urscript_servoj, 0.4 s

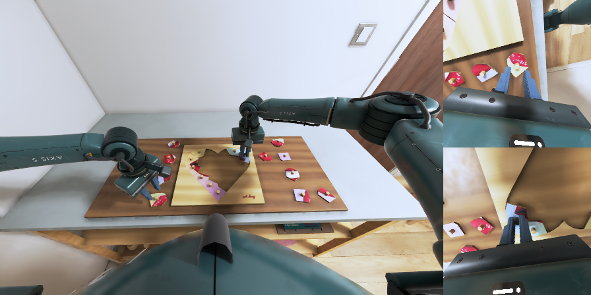R joints 90 24 -104 80 -88 76 -127, 521 -109 60, 0 0 -100, -5 100 0, 11. L joints 92 57 -106 126 -98 78 -47, 356 210 68, 1 0 -100, -89 46 -1, 27. Torso joints 368. Base. Camera 111 -2 499, 71 -2 -70, -3 -100 0
servoj([1.5730, 0.4225, -1.8173, 1.4029, -1.5283, 1.3312, -2.2175]) # right
rq_move(231) # right
servoj([1.5996, 0.9935, -1.8481, 2.1991, -1.7139, 1.3535, -0.8272]) # left
rq_move(193) # left
set_torso([0.368])
set_base([0.000, 0.000, 0.0000])

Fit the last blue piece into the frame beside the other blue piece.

servoj([1.5398, 0.4235, -1.8263, 1.3900, -1.5471, 1.2984, -2.2260]) # right
rq_move(255) # right
servoj([1.5386, 0.9720, -1.8783, 2.1715, -1.7866, 1.3112, -0.8221]) # left
